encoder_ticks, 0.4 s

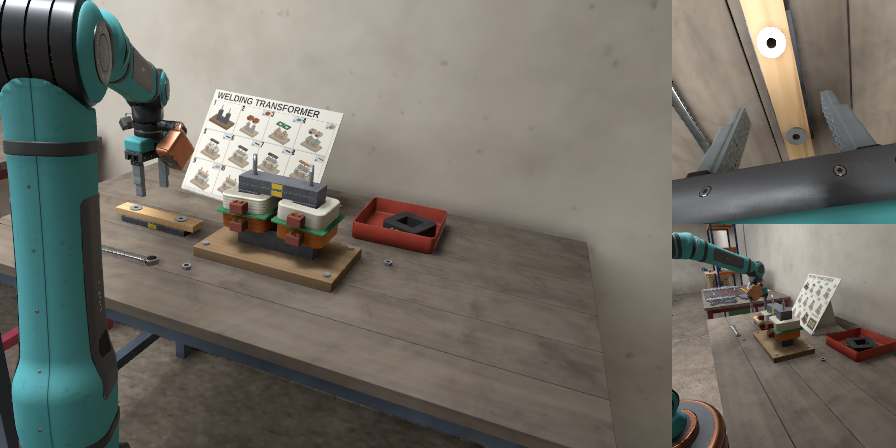R joints -39 5 103 0 72 120, 554 396 96, 0 -1 -100, 99 15 0, 68. Camera -224 -523 520, 81 44 -39, 51 -86 8
1606,2103,3221,2046,2870,3415,68

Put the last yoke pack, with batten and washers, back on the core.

1599,2110,3222,2051,2860,3421,68
